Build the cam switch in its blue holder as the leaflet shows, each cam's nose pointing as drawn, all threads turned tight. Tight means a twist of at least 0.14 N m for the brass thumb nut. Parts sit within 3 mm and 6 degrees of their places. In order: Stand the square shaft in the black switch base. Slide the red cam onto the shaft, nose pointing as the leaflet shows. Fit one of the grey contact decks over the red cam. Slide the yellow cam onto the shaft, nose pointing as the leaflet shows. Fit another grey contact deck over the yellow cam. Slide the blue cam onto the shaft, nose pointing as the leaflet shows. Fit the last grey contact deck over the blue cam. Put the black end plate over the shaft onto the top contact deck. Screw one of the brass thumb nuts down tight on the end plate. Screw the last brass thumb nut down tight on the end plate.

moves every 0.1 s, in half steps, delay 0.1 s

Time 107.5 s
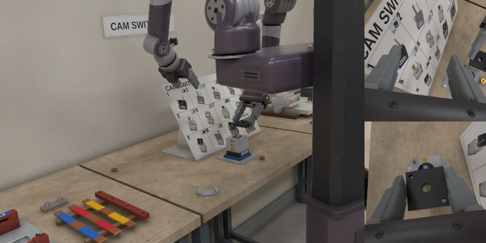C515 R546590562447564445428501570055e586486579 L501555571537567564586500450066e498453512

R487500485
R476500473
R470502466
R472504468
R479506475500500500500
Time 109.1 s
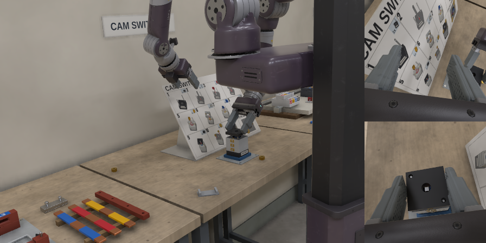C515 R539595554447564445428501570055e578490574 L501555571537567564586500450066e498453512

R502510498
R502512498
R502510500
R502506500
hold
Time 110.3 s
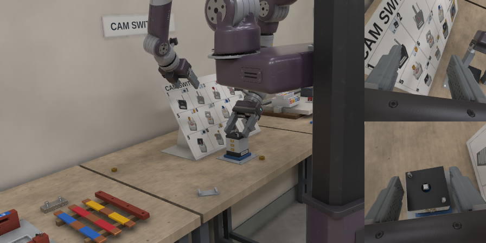C515 R539598554447564444428501570066e578493575 L501555571537567564586500450066e498453512

R502494500 L496498494500502502470
R502488498 L487498491498510508500
R502478502500504500500 L473500486497522516500
R501466512500510500500 L459504478495532524500
R498456532502520500500 L444512471494538528500
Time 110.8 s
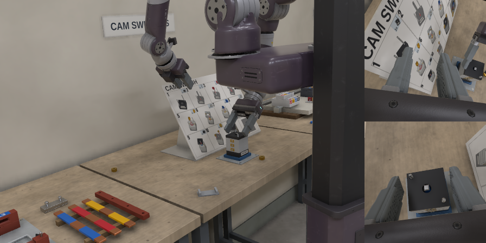C515 R539596555447564445429501570066e579491575 L498555570538570561582505443036e497452512

R495452552502532498500 L434518468494540530500
R494454576502544498500 L426528466494542530500
R493464595502554498500 L424536464494544530500
R494474603502556500500 L418546463492544531500
R495480594502554500500 L410556461492546531500
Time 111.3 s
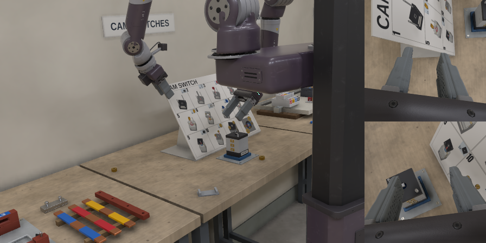C515 R537585571433566466455501590066e585480576 L480561562538582543552519417036e487455512

R496486576502544500500 L406566459490548531500
R499492550502532498500 L403572457490548533500
R500494528500520500500 L405576457490546533500
R501496510500508500500 L408580459488546533500
R502498502 L412584463488548535500
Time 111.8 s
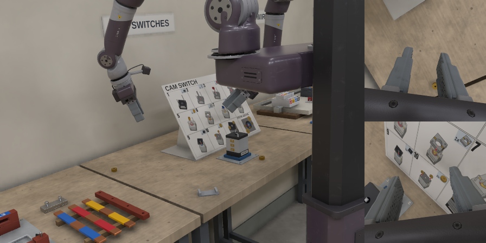C515 R536582589426567491489500599066e589477576 L456578551528594521507520402036e475470514

L414588467486548535500
L428582470486542533500
L445572477490534529500
L461554484493526522500
L479536491495516514500
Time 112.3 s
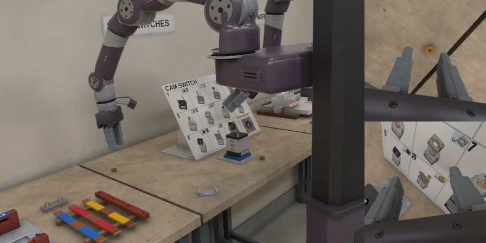C515 R536582589426567492489500599066e589477575 L435600543507600503465505406036e469489517

L492520496496508508500
hold
hold
hold
L504508500
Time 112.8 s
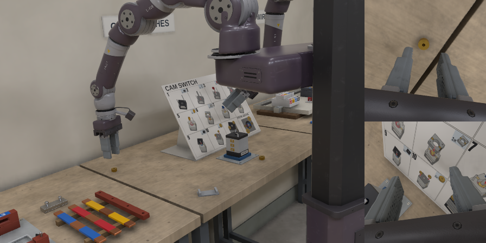C515 R536582589426567492489500599066e589477576 L432606542501600500457500410036e469494517

L504520500
L504534500
L502544502
L504546502
L502538502
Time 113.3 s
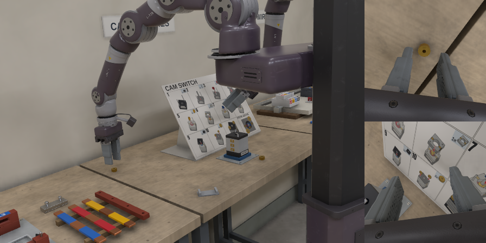C515 R536582589426567492489500599066e589477576 L432613542501600500457500410036e469501518

L502526500
L502514500
hold
hold
hold
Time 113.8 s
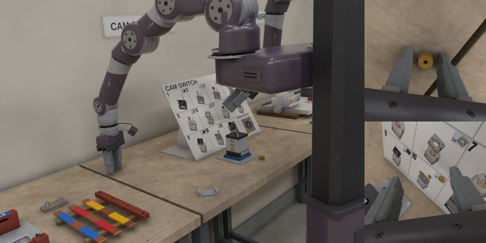C515 R536582589426567492489500599066e589477576 L432620543501600500457500409036e469508518

L502498498
L502498498500500500464
hold
hold
hold
R504498500
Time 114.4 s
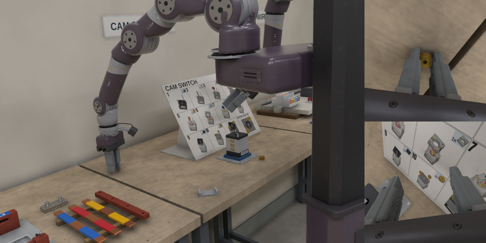C515 R536582589426567492489500599066e589477576 L432620542501600500457500409018e469508518

R512496505500504500500 L502490498
R523496511500508500500 L504480500500498500500
R541496520500512500500 L516466499500492500500
R556498529500516500500 L530454500500484500500
R562498534500520500500 L554446503500474500500
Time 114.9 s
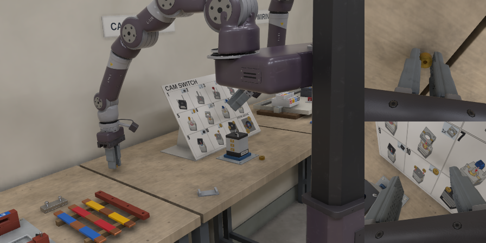C515 R542582592426567497496500600066e592476576 L434615542501600500461500408018e469504518

R562500534502520500500 L576444504500462500500
R548502525502514500500 L598448504500454500500
R533502516500510500500 L615452505500450498500
R516500507 L621458507500452498500
L624464505498452496500
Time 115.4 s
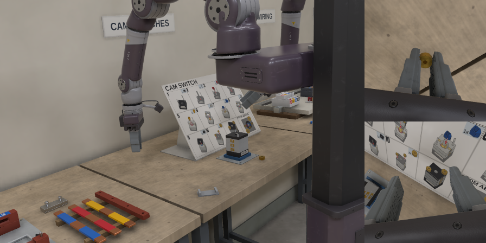C515 R554582599426567507509500600066e601476578 L457602544499600500498500400018e479483522

L624468505500454496500
L624470505500454498500
L624472505500456498500
L629476507500456498500
L629478507500456498500
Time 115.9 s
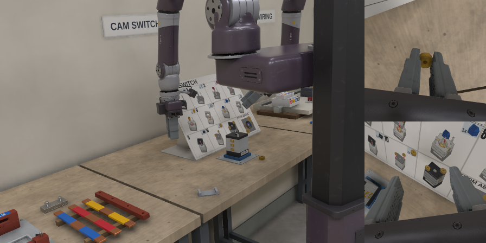C515 R554582600426567507509500600066e601476578 L491593546500600499541499409018e501468529

L629480507500454498500
L628482505500452498500
L628484505500450498500
L624490503500448498500
L616494503500448498500
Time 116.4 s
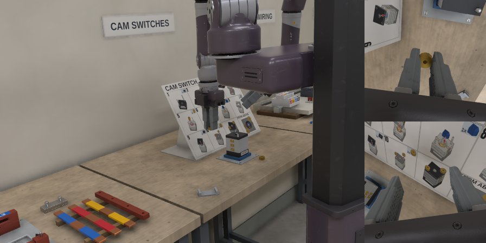C515 R554582600426567507509500600066e601476578 L521589547499600499573500432018e521464532

L594500505500454498500
L572506502500464498500
L546510501500476498500
L524508501502486500500
L508504498
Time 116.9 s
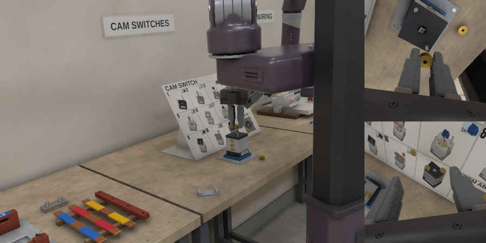C515 R554582600426567507509500600066e601476578 L540591549500600498591500459018e538464534

hold
hold
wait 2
L500500498
R498498496 L498500498
hold
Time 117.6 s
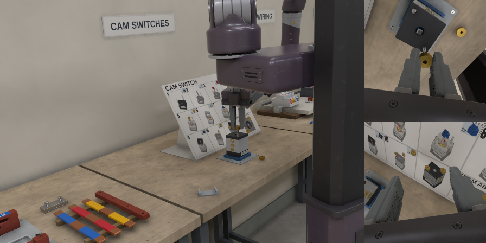C515 R554582600426567507509500600066e601476578 L540591549500600499592500460018e539465534

R498498496
hold
hold
L500502498
L500506498
L500512500
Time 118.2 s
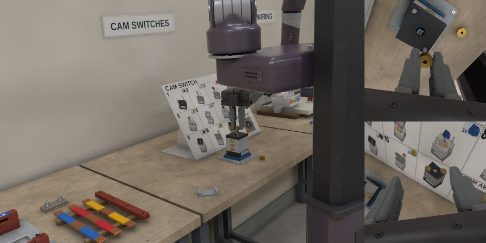C515 R554582599426567507509500600066e601476578 L540592549500600499592500460018e539465534

L500514500
L500514498
L498512498
L498512498
L500510498
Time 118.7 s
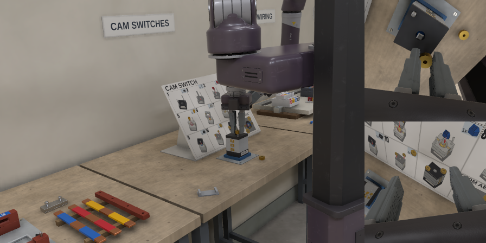C515 R554582599426567507509500600066e601476578 L540595549500600499592500460018e539469535

L500506498
L500502498
hold
hold
L500500498500546498500e498502496
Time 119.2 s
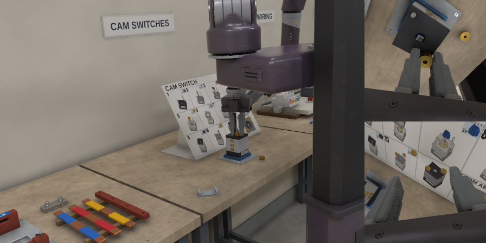C515 R554582599426567507509500600066e601476578 L540597549500600499592500460018e539471536

L500502498500592498500
L500502496500612500500
L500502496500616500500
L500502496500616500500
L500502496500616500500
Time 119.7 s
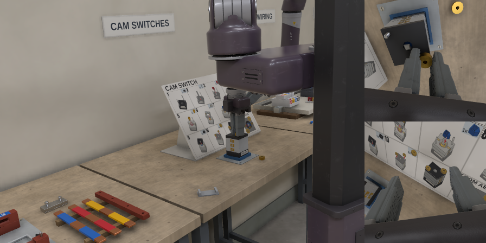C515 R554582599426567507509500600066e601476578 L540597549500600499531499405018e539471536

L500502496500614500500
L500502496500616500500
L500502496500616500500
L500502496500616500500
L500502496500616500500
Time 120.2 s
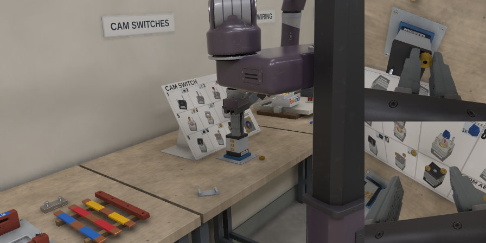C515 R554582599426567507509500600066e601476578 L540597549500600500433499426018e539470539

L500502496500614500500e498502506
L498502496498614500500e500504508
L498502496498616500500e500504506
L498502496500616500500e498502504
L498502496500616500500e500502502
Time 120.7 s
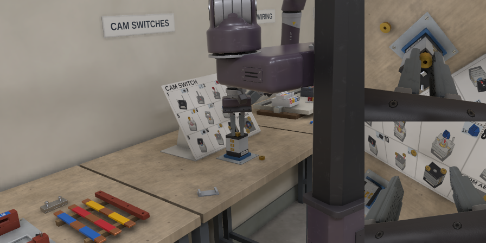C515 R554582599426567507509500600066e601476578 L540597549500600499402500520018e539470541

L498502498500616500500e500502502
L498502498500614500500e500502502
L498502498500616500500e498504502
L500502498500614500500e500504500
L500502498500616500500e500504500
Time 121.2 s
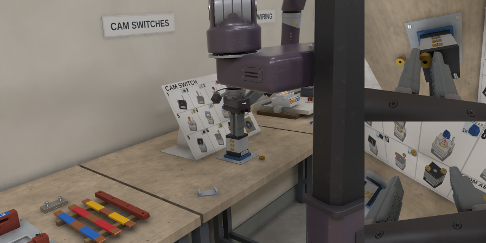C515 R554582599426567507509500600066e601476578 L540597549500600499469501595018e539470541

L500502498500614500500e500504500
L500502498500614500500e498504500
L500500498500614500500e498504500
L500500498500616500500e498504500
L500500498500616500500e500504500
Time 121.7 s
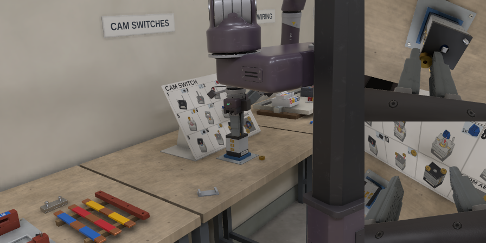C515 R554582599426567507509500600066e601476578 L540597549500600499574501567018e539470541

L500500498500614500500e500504500
L500500498500606500500e500504500
L500500498500570500500e500504500
Le490514436
Le490514436
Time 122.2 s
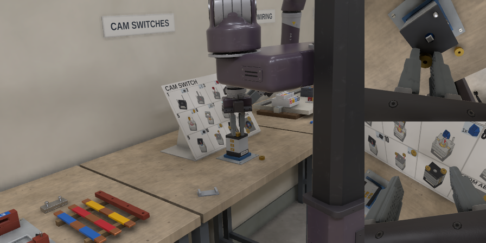C515 R554582599426567507509500600066e601476578 L540597549500600498600500501018e539470541

Le490514436
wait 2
L500500498500450500510
L500500496500400500509
L500500496500378500500
L498500498500376500500
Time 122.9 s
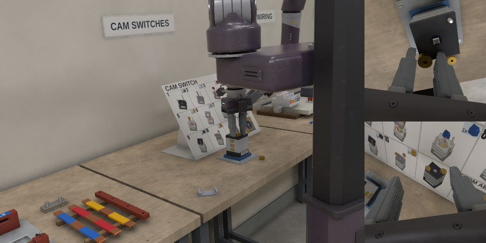C515 R554582599426567507509500600066e601476578 L540597548500600498589501545027e539470541

L498500498500378500500
L500498496500378502500
L500498496500378502500
L500498496500378500500
L500500496500380500500
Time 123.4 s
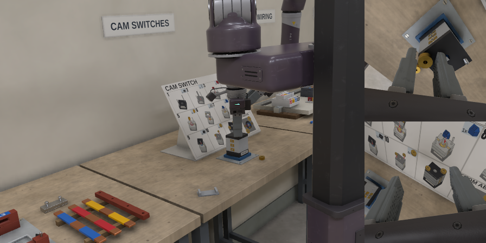C515 R554582599426567507509500600066e601476578 L540597548500600498499502600027e539470541

L500500498500378500500
L500498496500380500500
L498498496500380500500
L498498496500380500500
L500500496500380500500
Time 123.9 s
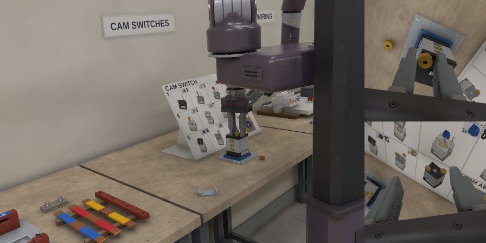C515 R554582599426567507509500600066e601476578 L540597549500600499410501543027e539470541

L500500496500378500500
L500500496500378500500
L500498496500378500500
L500498496500380500500
L500500498500380500500
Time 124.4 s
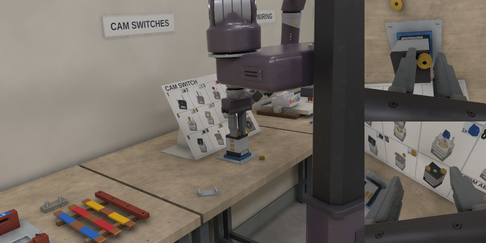C515 R554582599426567507509500600066e601476578 L540597548500600499421499438027e539470542

L500500498500382502500
L500498498500396500500
L500498496500412500500
L500498498500420500500
L500498498500408500500
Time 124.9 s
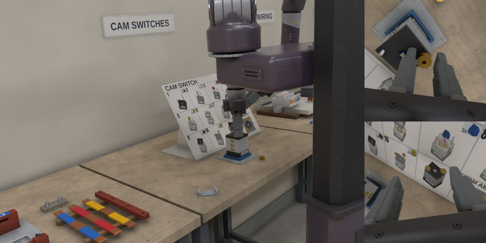C515 R554582599426567507509500600066e601476578 L540597548500600498513498401027e539470541

L500498498500392500500
L500500498500382500500
L500500498500386500473
L500498498500422500500
hold
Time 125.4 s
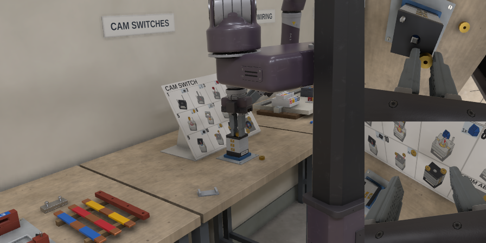C515 R554582599426567507509500600066e601476578 L540597549500600498585499448018e539470541

hold
L500498496502506502500
L500498496502544500500
L500498498500592500500
L500498498500618500500
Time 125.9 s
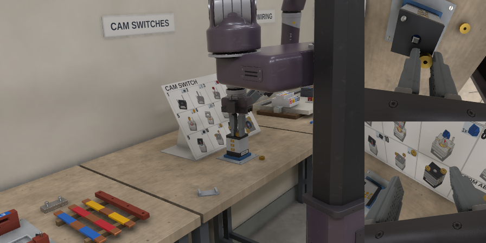C515 R554582599426567507509500600066e601476578 L540597549500600499576499435018e539470540

L500498498500620498500
L500498498500612498500
L498498498500606500500
L500498496500606500500
L500498496500614498500
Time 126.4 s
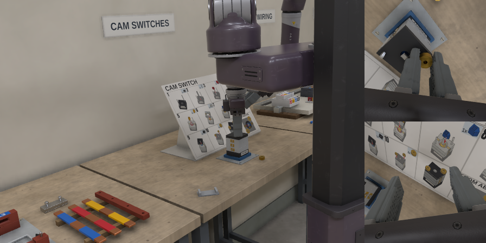C515 R554582599426567507509500600066e601476578 L540598549500600498483498401018e539470541

L500498498500620498500
L500498498500620498500
L500498498502622498500
L500498496502620500500
L500498496502620500500
